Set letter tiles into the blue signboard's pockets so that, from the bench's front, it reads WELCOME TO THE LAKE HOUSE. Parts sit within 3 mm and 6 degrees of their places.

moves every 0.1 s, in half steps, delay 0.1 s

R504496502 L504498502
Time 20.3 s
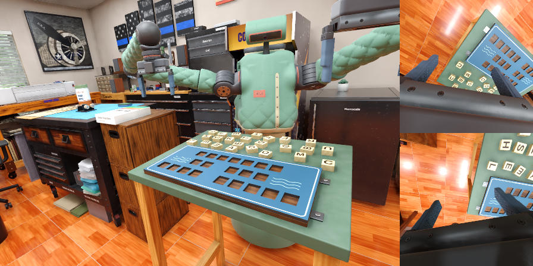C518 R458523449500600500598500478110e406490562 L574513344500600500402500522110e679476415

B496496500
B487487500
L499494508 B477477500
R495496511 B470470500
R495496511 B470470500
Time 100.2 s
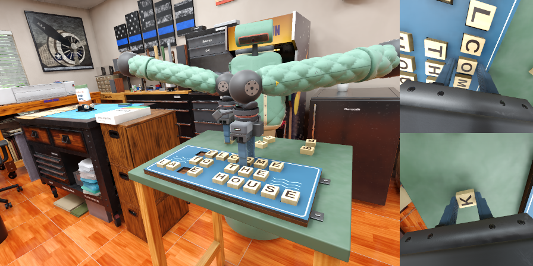C518 R524573443500600500451500413035e420487507 L530570387500600500558500582046e652507422

R493458495 L512468508500502500500
R481456489 L522476514500506500500e508492501
R459464475500502500500 L540486524500510500500
R437474459500504500500e485506520 L557492534500514500500
R424486440500504500500e485514515 L569498546500520500500
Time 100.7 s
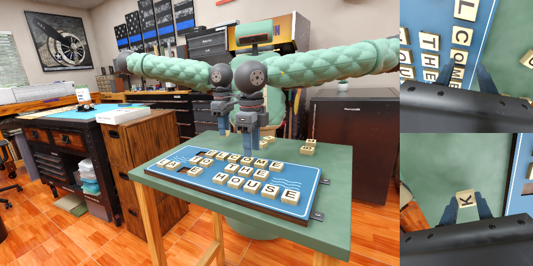C518 R515564437500600500450500414035e417485512 L538565392500600500563500577046e661504424

R418494429500504500500e491520505 L573496557500522500500
R419498420499504502500e496522494 L569498566500524500500
R424498414499506502500e507518479 L563498574500524500500
R434496407e515518465 L555496579500524500500
R442498404499504502500e524516456 L546498584503524499500
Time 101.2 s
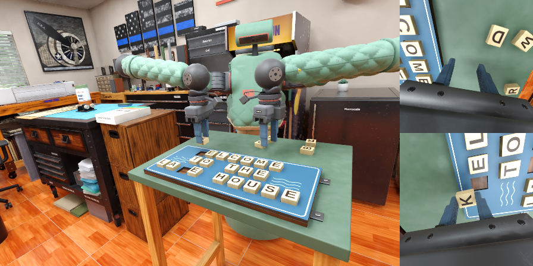C518 R494563415500600501446501416035e415489512 L555565409500600499579501562046e680504428

R451498397499506502500e533514445 L537500589503524499500
R457502394e542514435 L531502593500524500500
R471504402497504501500 L522502584500522500500
R481504415497504501500 L513506574503518499500
R489506441 L507506553503512499500
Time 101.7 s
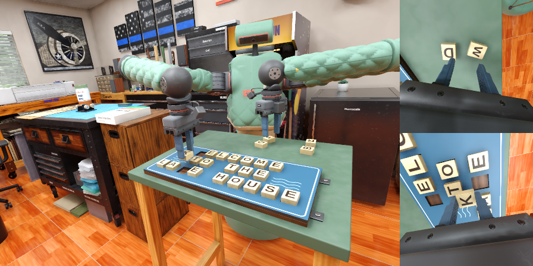C518 R484564389500600501443501418035e424491500 L561567431500600500590500544046e687504430

R495504463 L504504535500508500500
R500500485 L503502519
hold
R504496502
hold
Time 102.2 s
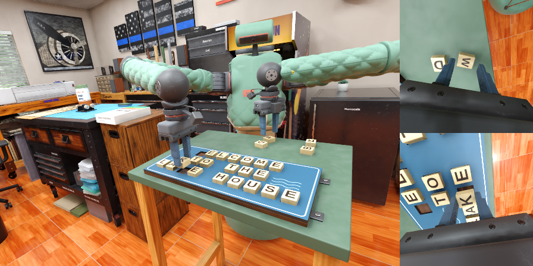C518 R483565384500600500443500418035e426492496 L562568436500600500591500541046e687505430

hold
hold
L502496501
R501496503
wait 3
R502506501 L502508501e495506498
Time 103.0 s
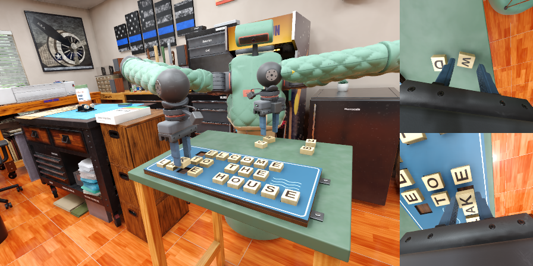C518 R483565384500600500443500418035e426492496 L562567436500600500591500541046e687505430

R502514501 L501516503
R502518501 L501520503
R502516501 L502520501
R503514503 L502514501
R503508503500502500511 L502508501500500500478
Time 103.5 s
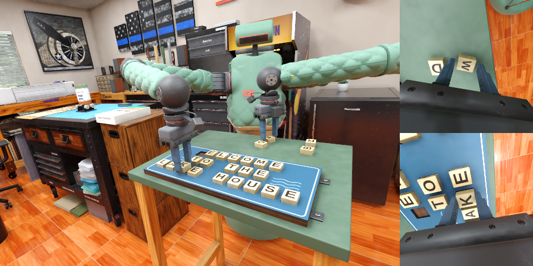C518 R483570384500600500443500418035e426495496 L562573436500600500591500541046e687507430

R501502503 L501502503
hold
hold
R504494502 L502496501
R504482502 L502484501
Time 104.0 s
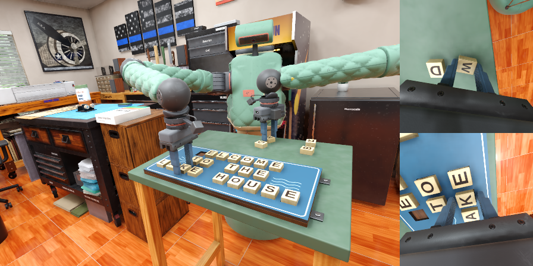C518 R483571384500600500442500419046e426495496 L562573436500600500591500541035e687507429

R501470503e511492490 L500468500
R495462507 L492458499500498500500
R489460515500500500540 L480456496500494500500
R475466526500500500540 L457466488500490500500
R462470536500500500540 L435476478500486500500e431488483
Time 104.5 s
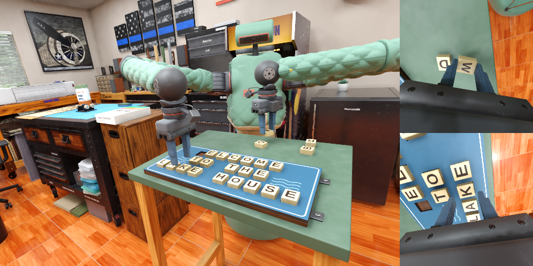C518 R480563387500600500442500419060e424491500 L557564434500600500589500545035e682503429

R450468548500500500540 L415486469500480500500e413492479
R443462555500500500529 L400492464499476502500e400500478
R441460559 L395498465499476502500e395506480
R441458559 L396498463499476502500e389508484
R443460560 L397498461497476501500e389510488
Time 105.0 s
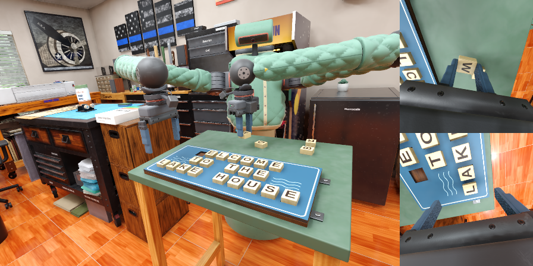C518 R465554400500600500442500419110e413489516 L531563424500600501578499562035e657500424

R444460558 L397498461497476501500e390510493
R441460559 L396498463499476502500e390512497
R441460559 L398500464499476502500e390514502
R449464552 L412504467499478502500e400518504
R460470541 L429506473497482501500e414518506
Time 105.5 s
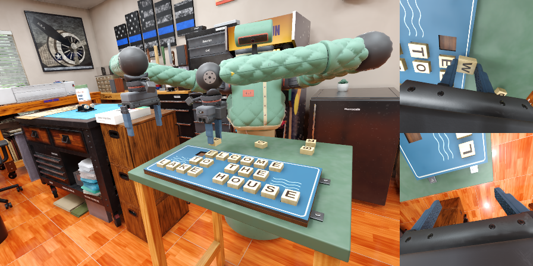C518 R449545415500600500442500419110e404490534 L504564414500600501563499578035e630501424

R474478528 L452508481497488501500e437520505
R486486518 L472506490499492502500e457520503
R496490509 L489502495e473514501
hold
hold
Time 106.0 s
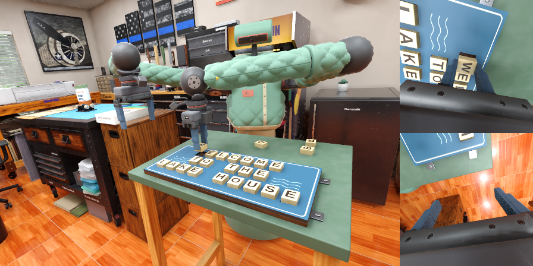C518 R444542419500600500442500419110e402490539 L496565411500600500558500582035e622502425

hold
L502504501
L502512501
L502518501
L503518503
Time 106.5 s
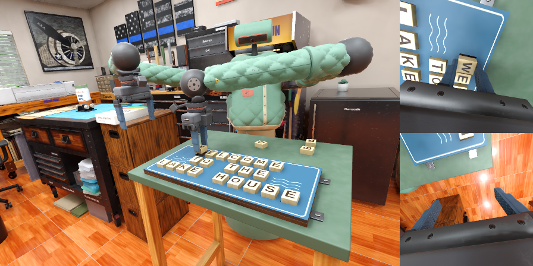C518 R444542419500600500442500419110e402490539 L496568411500600500558500582035e622504424

L503514503
L504508502500500500511
L502502501
hold
L501498503
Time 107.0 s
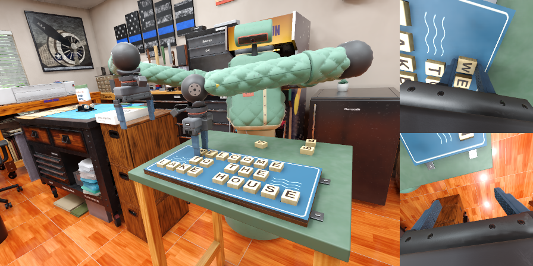C518 R444542419500600500442500419110e402490539 L496571411500600500558500582046e622505424

L503496503
L504482502
L504468500
L513462499
L527464499500500500540e511490500
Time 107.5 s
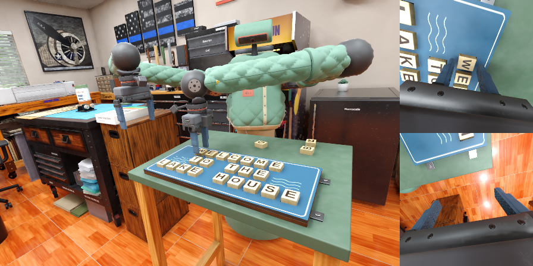C518 R444542419500600500442500419110e402490539 L497566411500600500558500582046e623503424

L552468492500500500540e534488498
L576468486500500500540e559490495
L599466483500500500539e581494494
L614464480e593494497
L621460479e598492502
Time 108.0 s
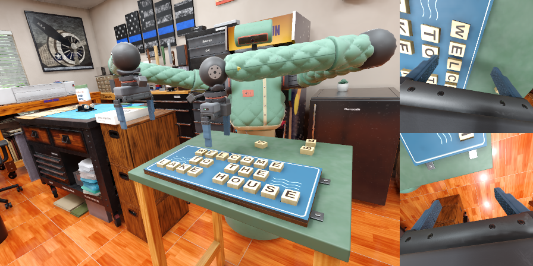C518 R444542419500600500442500419110e402490539 L518558407500600500558500582109e644498424

L620460481e598494506
L621460479e603498510
L618462480e595498514
R502496501 L619462478e595500518
L616462479e589498522
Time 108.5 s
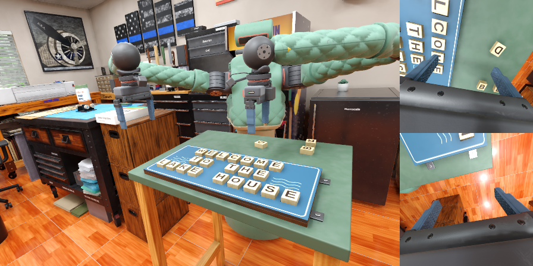C518 R444542419500600500442500419110e402490539 L550548401499600500558501582109e674495428

L603466484e576502521
L584470487e560502518
L559480491
L536488494
L519492497
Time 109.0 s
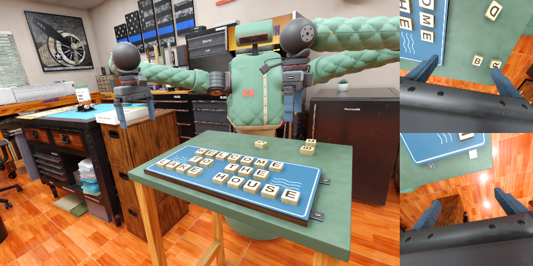C518 R444542419500600500442500419110e402490539 L569542398500600500558500582109e691494433

hold
hold
hold
hold
hold
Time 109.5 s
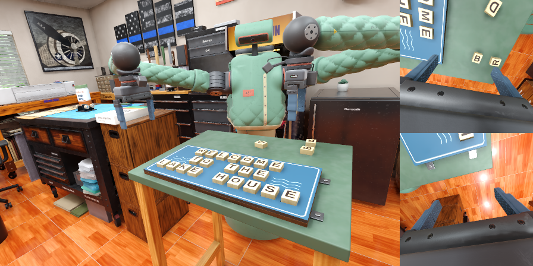C518 R444542419500600500442500419110e402490539 L570542398500600500558500582109e691494434

hold
hold
hold
hold
hold
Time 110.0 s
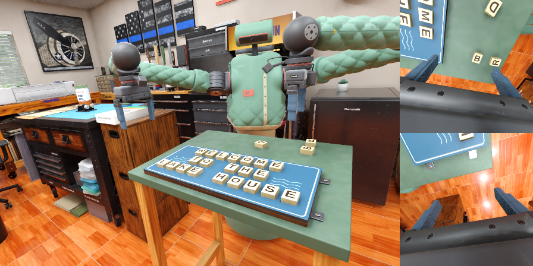C518 R444542419500600500442500419110e402490539 L570542398500600500558500582109e691494434

done
